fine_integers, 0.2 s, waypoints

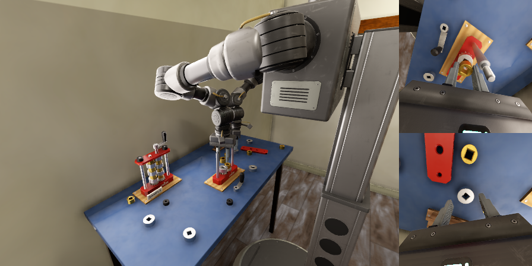R 438 -219 48, 0 1 -100, -60 80 1, 61. L 342 63 115, -1 0 -100, 95 30 -1, 30. Base. Camera -82 706 553, 61 -70 -37, -76 -64 -5
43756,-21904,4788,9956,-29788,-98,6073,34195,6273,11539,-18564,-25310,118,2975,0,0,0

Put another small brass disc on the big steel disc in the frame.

43769,-21842,4690,9965,-29802,-77,6073,34205,6299,11609,-18573,-25308,114,1956,-11,-1,1
